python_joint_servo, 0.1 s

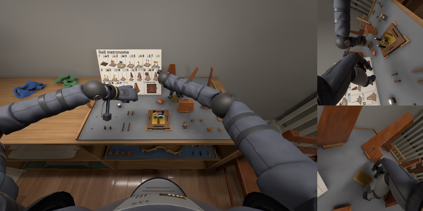R joints 72 6 -84 53 39 -97 112, 666 -118 862, 0 0 -100, 42 -91 0, 31, tips 16 15 107, 16 78 108, 6 44 74, -10 40 66, -22 39 60. L joints 70 57 -78 119 59 -48 -17, 533 152 966, 48 13 -87, -27 96 0, 7, tips 15 -31 124, 15 -63 125, 6 -44 74, -10 -40 66, -21 -39 60. Torso joints 704. Base. Head 0 50. Camera 127 1 1411, 64 0 -77, 0 -100 0
right.servo_j([1.254, 0.110, -1.461, 0.928, 0.676, -1.687, 1.960])
right.gripper.move(0.031)
right.move_thumb(0.016, 0.015, 0.107)
right.move_index(0.016, 0.078, 0.108)
right.move_middle(0.006, 0.044, 0.074)
right.move_ring(-0.010, 0.040, 0.066)
right.move_little(-0.022, 0.039, 0.060)
left.servo_j([1.217, 0.994, -1.354, 2.080, 1.032, -0.845, -0.293])
left.gripper.move(0.007)
left.move_thumb(0.015, -0.031, 0.124)
left.move_index(0.015, -0.063, 0.125)
left.move_middle(0.006, -0.044, 0.074)
left.move_ring(-0.010, -0.040, 0.066)
left.move_little(-0.021, -0.039, 0.060)
torso.move(0.704)
base.move(0.000, 0.000, 0.000)
head.move(0.002, 0.873)

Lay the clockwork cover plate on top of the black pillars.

right.servo_j([1.243, 0.085, -1.459, 0.878, 0.664, -1.674, 1.978])
right.gripper.move(0.030)
right.move_index(0.016, 0.078, 0.107)
right.move_little(-0.021, 0.039, 0.060)
left.servo_j([1.217, 0.994, -1.354, 2.081, 1.032, -0.846, -0.293])
left.move_thumb(0.015, -0.032, 0.124)
left.move_index(0.016, -0.063, 0.126)
left.move_little(-0.021, -0.039, 0.059)
head.move(0.004, 0.872)
